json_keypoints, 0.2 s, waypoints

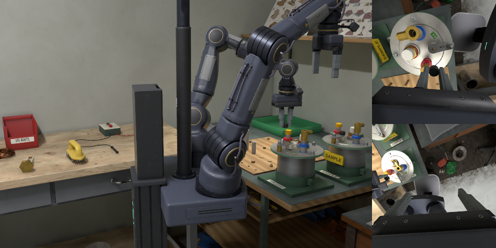R 413 -162 495, 0 0 -100, 0 -100 0, 110. L 411 104 256, 0 1 -100, -100 2 0, 22. Base. Camera -293 -1360 655, 19 95 -25, 98 -20 -1
{"right": {"points": [413.1, -161.9, 615.3, 412.9, -97.1, 495.2, 412.8, -227.1, 495.3]}, "left": {"points": [411.5, 103.2, 376.3, 390.6, 104.6, 256.3, 432.4, 103.6, 256.3]}, "base": [0.0, 0.0, 0.000]}

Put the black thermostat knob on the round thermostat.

{"right": {"points": [413.1, -162.2, 615.2, 413.0, -97.3, 495.2, 412.9, -227.3, 495.3]}, "left": {"points": [416.3, 68.7, 352.6, 406.0, 68.6, 232.6, 426.0, 68.5, 232.6]}, "base": [0.1, 0.0, 0.000]}
